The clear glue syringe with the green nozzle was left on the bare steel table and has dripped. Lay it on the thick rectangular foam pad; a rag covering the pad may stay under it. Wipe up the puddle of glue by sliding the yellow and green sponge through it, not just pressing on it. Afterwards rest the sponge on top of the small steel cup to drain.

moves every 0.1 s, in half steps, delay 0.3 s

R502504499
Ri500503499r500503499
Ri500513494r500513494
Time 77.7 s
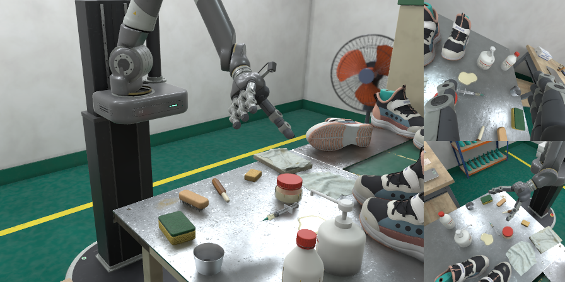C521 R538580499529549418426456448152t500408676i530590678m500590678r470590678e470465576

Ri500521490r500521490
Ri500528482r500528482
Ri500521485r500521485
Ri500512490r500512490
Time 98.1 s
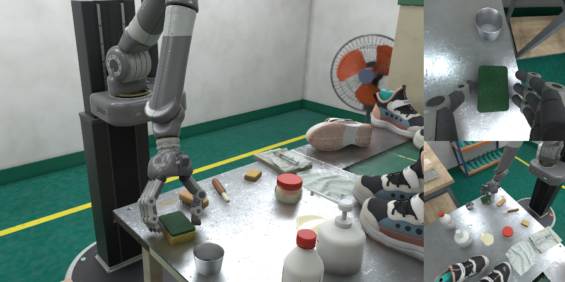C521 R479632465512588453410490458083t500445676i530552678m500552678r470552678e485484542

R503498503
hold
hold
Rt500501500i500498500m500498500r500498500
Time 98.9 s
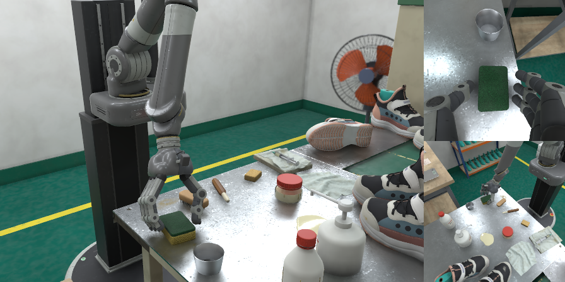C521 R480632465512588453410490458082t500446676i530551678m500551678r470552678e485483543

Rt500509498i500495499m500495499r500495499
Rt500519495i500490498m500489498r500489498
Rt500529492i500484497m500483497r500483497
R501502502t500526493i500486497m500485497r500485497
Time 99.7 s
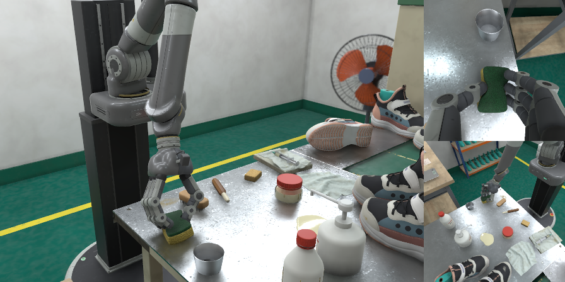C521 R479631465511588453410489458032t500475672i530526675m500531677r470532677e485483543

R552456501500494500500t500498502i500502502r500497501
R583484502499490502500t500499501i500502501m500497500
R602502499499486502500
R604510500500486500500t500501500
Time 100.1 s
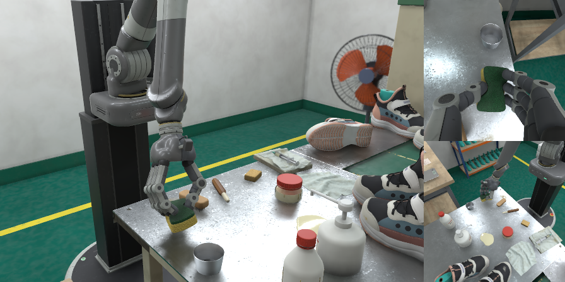C521 R483621464512587453410490457033t500472674i530525677m500529678r470530677e477476548

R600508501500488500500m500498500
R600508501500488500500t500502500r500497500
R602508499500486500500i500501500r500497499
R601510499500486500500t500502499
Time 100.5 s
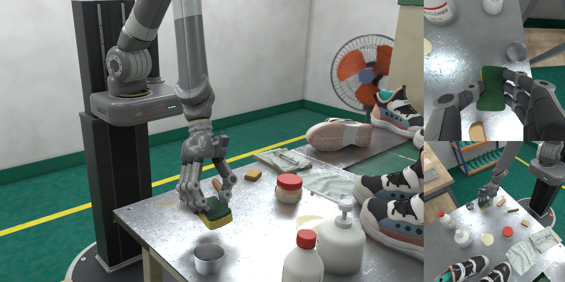C521 R504620464516588455415489448037t500468676i530526678m500529678r470530679e479476549

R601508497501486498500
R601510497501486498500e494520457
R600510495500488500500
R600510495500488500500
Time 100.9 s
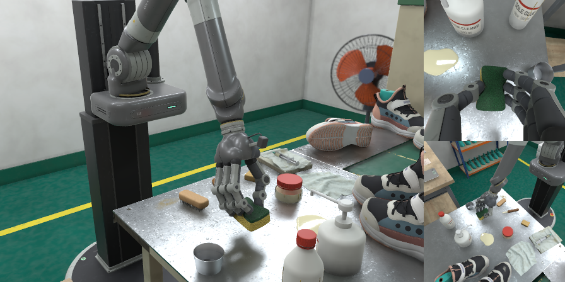C521 R527621464520588456421489440040t500466676i530527678m500530679r470530679e484481546

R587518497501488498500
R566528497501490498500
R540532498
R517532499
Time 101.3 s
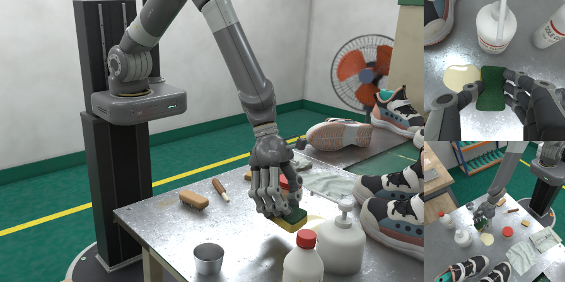C521 R549622464524588459427489433041t500465676i530527678m500530679r470530678e488487539

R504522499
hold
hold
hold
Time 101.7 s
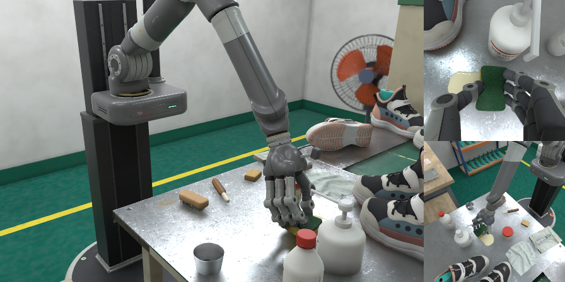C521 R556628464526588460429489430041t500465676i530527678m500530679r470530678e492494536

R508516502
R509528505
R512528510
R515518513
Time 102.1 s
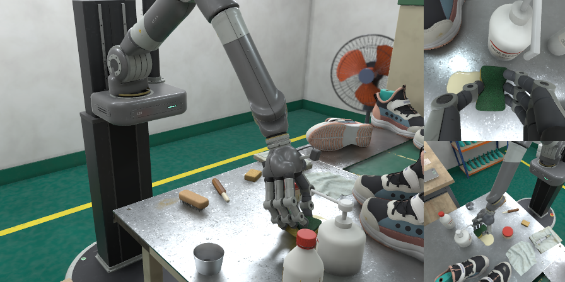C521 R556628463527588460429490431041t500465676i530527678m500530679r470530678e493494536

R520512518
R523510521
R525508522
R523508521t500503500
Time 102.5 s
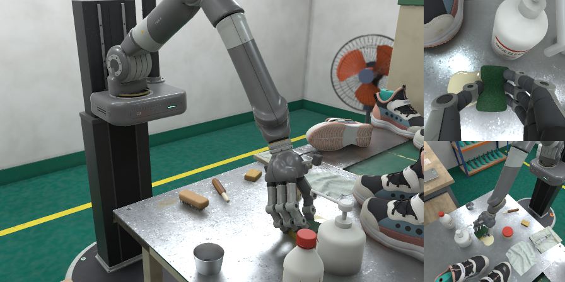C521 R558632465526588460429489430041t500466676i530527678m500530679r470531678e497496538

R523510521
R521510519
R522508517
R521510515
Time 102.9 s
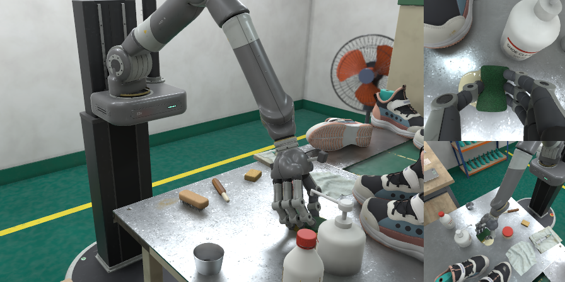C521 R563632470526587459429489431041t500465676i530527678m500530679r470531678e500497542

R521510515
R519506512e496492505
R517494507e487484502
R520484502
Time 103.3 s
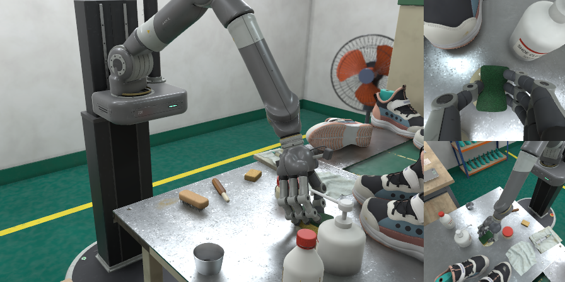C521 R567632474526587459429489431042t500465677i530527678m500530679r470531678e502498544

R547488516
R573500536
R557518534
R528528519
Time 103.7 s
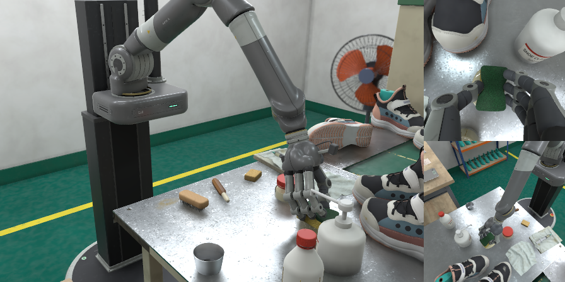C521 R571629477526588460429490431042t500465677i530527678m500530679r470531678e501498543

R505520504
R499510496
R495510490
R490510484
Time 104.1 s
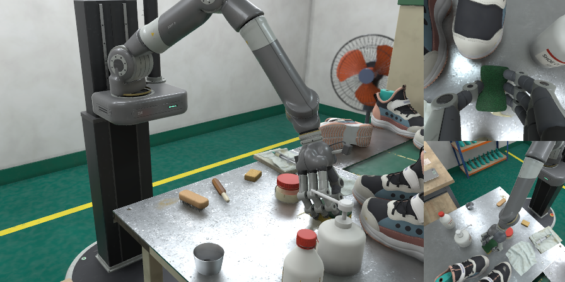C521 R580632482526588460429489431042t500465677i530527678m500530679r470531678e507502547

R485510479
R485510481r500497500
R486508485
R484506483
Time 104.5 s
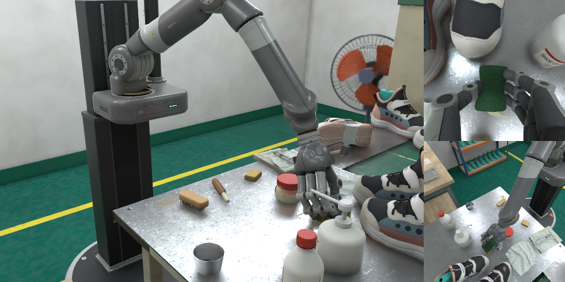C521 R579632481527588460429489430042t500465677i530527678m500530679r470530678e507502546

R481508480
R480506482
R486492492
R490482505
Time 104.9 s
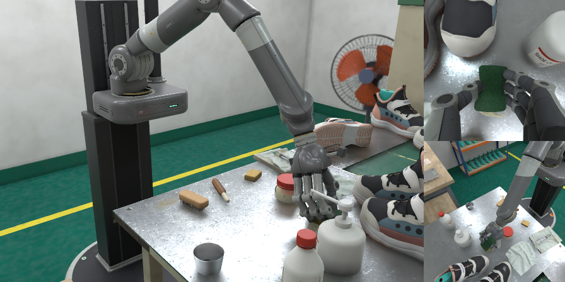C521 R576632478527588460429490430042t500465677i530527678m500530679r470530679e505501544

R490486539
R492498567
R497516553
R501526523
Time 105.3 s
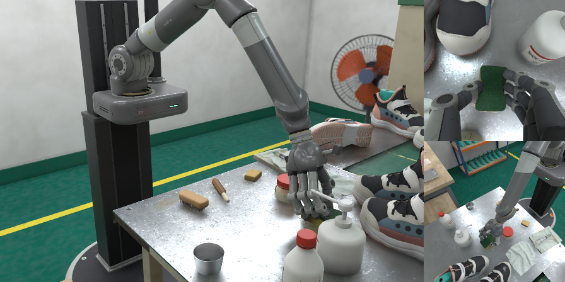C521 R573630478527588460429490431042t500465677i530527678m500530679r470530679e503499544

R500524500
R495512490
R487510481
R487510481
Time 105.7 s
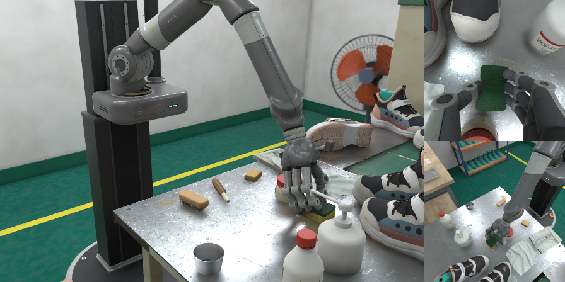C521 R571632488527587459429489431042t500465677i530527678m500530679r470531679e506497553

R487508481
R482506476
R478506468
R479508465
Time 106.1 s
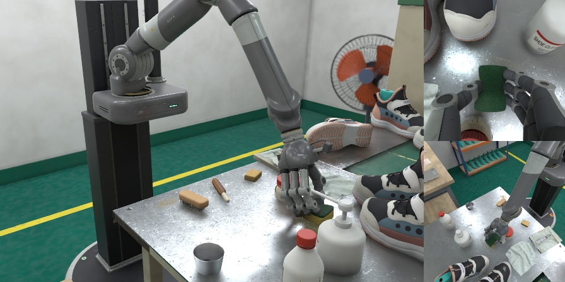C521 R569633485527588460429490430042t500465677i530527678m500530679r470530679e505497552

R479508458
R478506454
R479506458
R483506466
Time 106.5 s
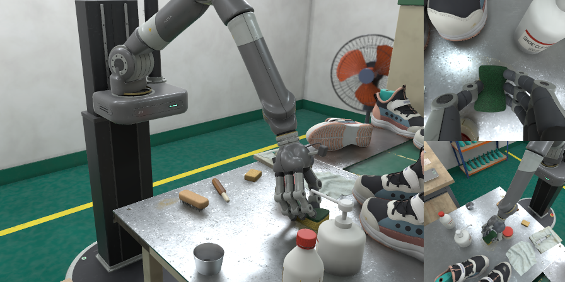C521 R565633479527588460429490430042t500465677i530527678m500530679r470530679e503496547

R490506478
hold
hold
hold
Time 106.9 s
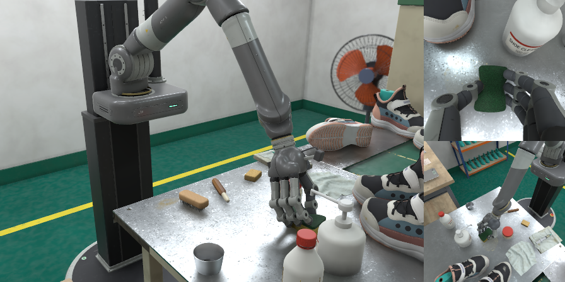C521 R560632472527588460429490431042t500465677i530527678m500530679r470530679e499497541

hold
hold
hold
hold
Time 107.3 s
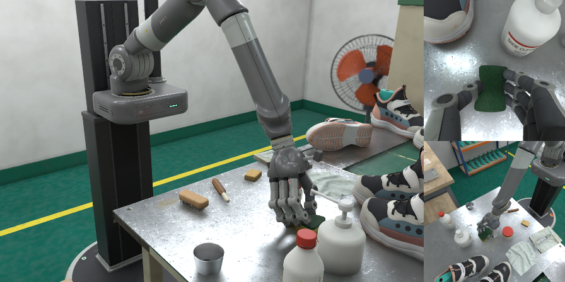C521 R560632472527588460429490430042t500465677i530527678m500530679r470530679e499497541

hold
R501492496e486480506
R501474496
R500452494
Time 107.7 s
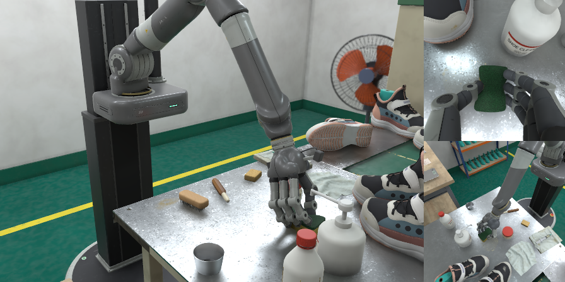C521 R560632472527588460429490431042t500465677i530527678m500530679r470530679e499497541

R494438492
R471442477499504502500
R444460462499508502500
R431480452500508500500
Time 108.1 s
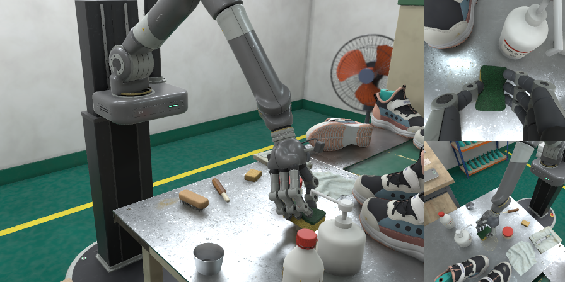C521 R560624471527588460429490431042t500465677i530527678m500530679r470530679e494493540

R424494446502510501500
R422500445502510501500
R421500445500510500500
R421500445500510500500
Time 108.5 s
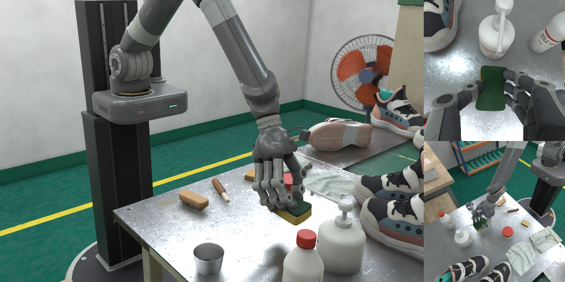C521 R546616462524588458425489435042t500465677i530527678m500530679r470530679e484486538

R424500448500510500500e448486480
R425498452499510502500e446488478
R424496454499512502500e444492477
R427496457498510501500
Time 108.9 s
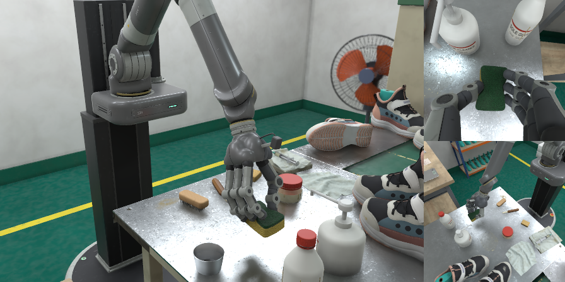C521 R528616449521588457420490441041t500465677i530527678m500530679r470530679e475484532

R429496460498510501500
R435502460500510500500
R444512462500508500500
R465526477
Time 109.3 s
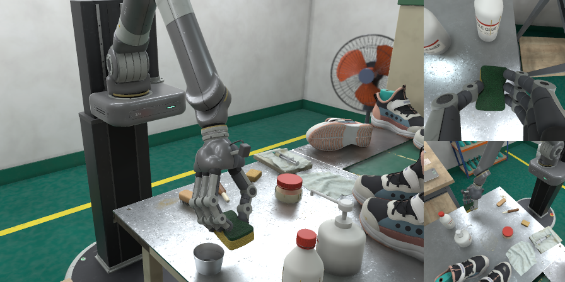C521 R510615438517588455416489447041t500465677i530527678m500530679r470530679e467482529

R490534493
R503532503
R505526506
R503516503
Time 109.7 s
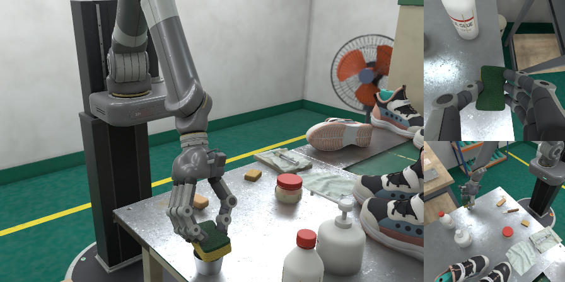C521 R499618431515588454413490451041t500465677i530527678m500530679r470530679e461484524

hold
hold
hold
R503508503
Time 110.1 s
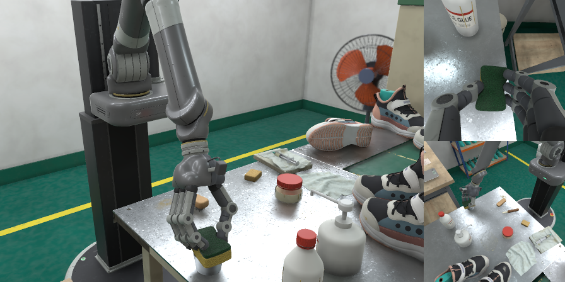C521 R500621431515588454413489451042t500465677i530527678m500530679r470531679e464486523

R503510503i500501500m500498499
Rt500499500i500506501m500503500r500503500
Rt500490500i500516501m500513500r500513500
Rt500484499i500522500m500519499r500518499
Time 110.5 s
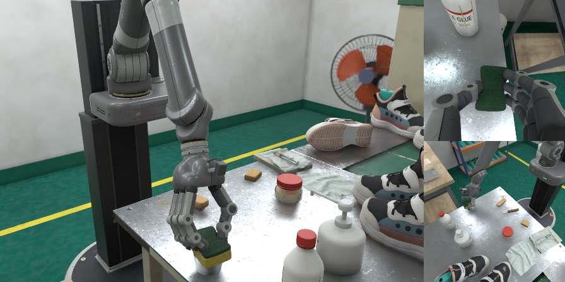C521 R499622431515588454413489451042t500465677i530527678m500530679r470531679e464486523

R501506502t500484499i500519500m500518499r500517499
Rt500487499
Rt500494500i500505500m500505500r500505500
Rt500498500m500501500r500501500
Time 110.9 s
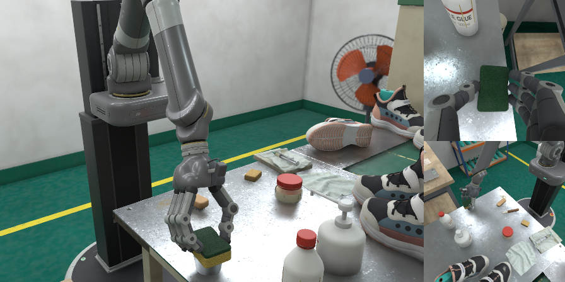C521 R499622431515588454413489451065t500455677i530543678m500543678r470544679e464486523

R503502503t500496500i500505500m500504500r500504500
R503490503i500505500m500504500r500505500
R503474503m500504500r500504500
R500458506
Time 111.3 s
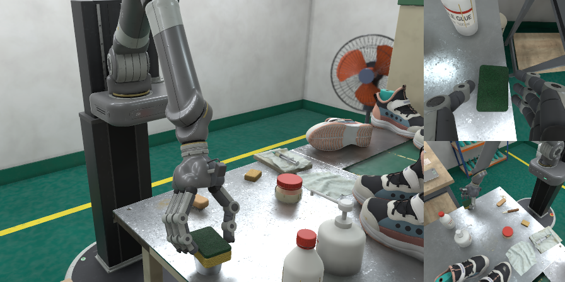C521 R499622431515588454413489451081t500446676i530550678m500551678r470551678e464487523

R499444510
R498436520e435468516
R496432528
R493438529
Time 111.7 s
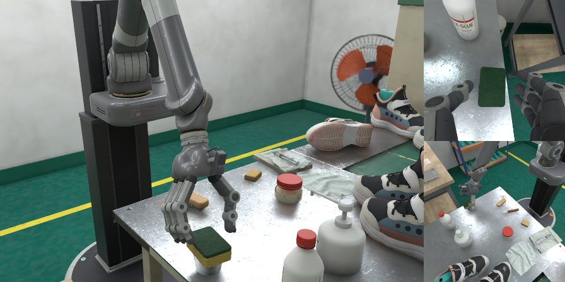C521 R499614431515588454413489451088t500443676i530555678m500555678r470555678e461483525

R496448528
R497464522
R500478515
R502492507
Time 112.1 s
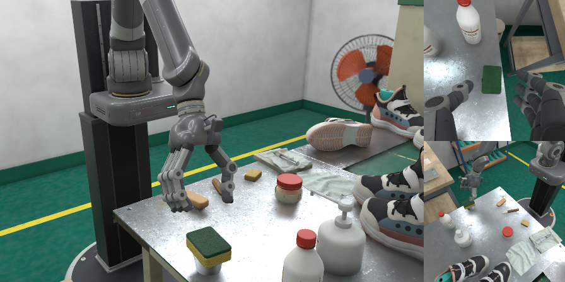C521 R497599437515587454413489451088t500443676i530555678m500555678r470555678e453475534

hold
hold
hold
hold
